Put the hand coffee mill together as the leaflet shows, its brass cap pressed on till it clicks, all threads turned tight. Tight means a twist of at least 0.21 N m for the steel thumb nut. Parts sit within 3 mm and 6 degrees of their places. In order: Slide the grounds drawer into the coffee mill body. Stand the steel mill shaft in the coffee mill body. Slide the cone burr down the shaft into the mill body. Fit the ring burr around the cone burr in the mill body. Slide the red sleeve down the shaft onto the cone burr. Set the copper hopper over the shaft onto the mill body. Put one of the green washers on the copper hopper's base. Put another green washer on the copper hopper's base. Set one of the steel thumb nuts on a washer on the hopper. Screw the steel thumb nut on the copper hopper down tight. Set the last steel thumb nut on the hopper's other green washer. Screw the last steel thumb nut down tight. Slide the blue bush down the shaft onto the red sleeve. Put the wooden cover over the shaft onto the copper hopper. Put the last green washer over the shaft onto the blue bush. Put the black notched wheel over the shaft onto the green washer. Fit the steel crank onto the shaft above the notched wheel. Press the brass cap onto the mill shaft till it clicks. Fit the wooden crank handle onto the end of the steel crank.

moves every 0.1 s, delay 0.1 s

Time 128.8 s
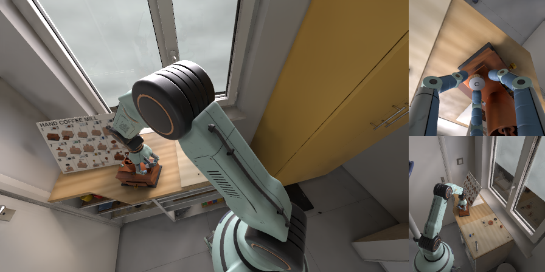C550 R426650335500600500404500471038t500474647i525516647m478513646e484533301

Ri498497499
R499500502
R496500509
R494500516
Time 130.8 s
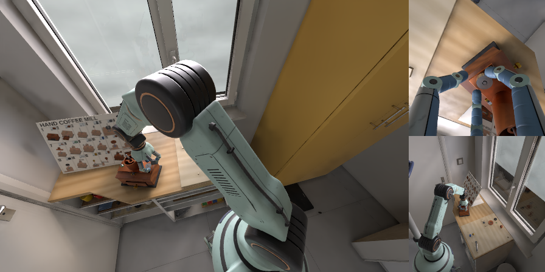C549 R426650338501600500404501471039t500474647i529511648m478513646e484534303

R491500511i494505500
R495500514i491504499
R499500516i489502498
R504500518i489498497
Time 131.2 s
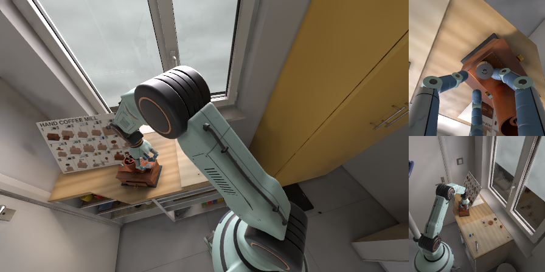C550 R424650343500600500404500471039t500474647i524519648m478513646e483537305

R511500514i493497498
R517500509i495498499
R518500498i497498499
R516500489i502495500
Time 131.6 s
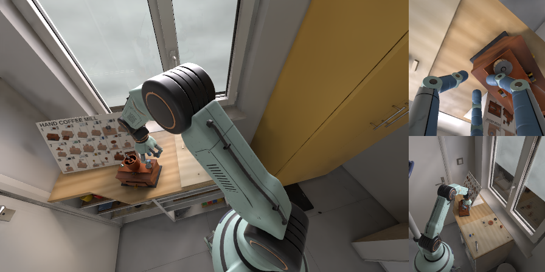C550 R430650346500600500404500471034t500474647i515517645m478513646e486535306

R508501483i505496501
R499501481i508497503
R493501484i510501504
R489501488i511505504
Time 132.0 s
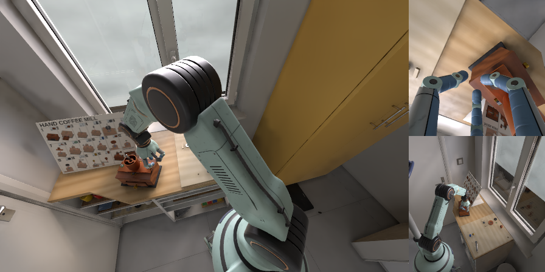C550 R431650340500600500404500471030t500474647i516505644m478513646e487532303

R487501493i511509504
R486501496i510509504
R485501502i504511502
R487501507i499509501
